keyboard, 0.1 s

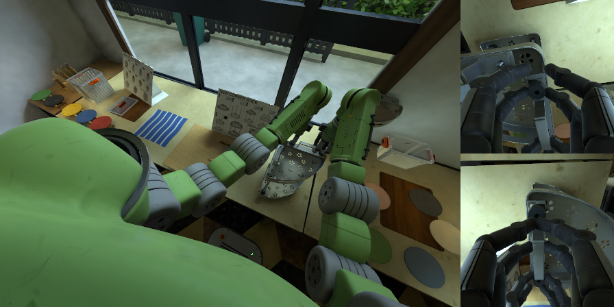R 395 568 381, 0 100 0, -43 0 -90, 0, tips 18 -6 144, 18 4 143, -18 14 146, -18 -12 146. L 283 586 437, -1 100 0, 59 1 81, 16, tips 18 16 147, 18 -16 146, -18 -18 148, -18 18 148. Base. Camera 905, 0 85 53, 100 0 0

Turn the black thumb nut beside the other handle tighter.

R> thumb 0 -4 2 index 0 6 3 middle 0 6 3 ring 0 -6 3 L> d3 w2 e12
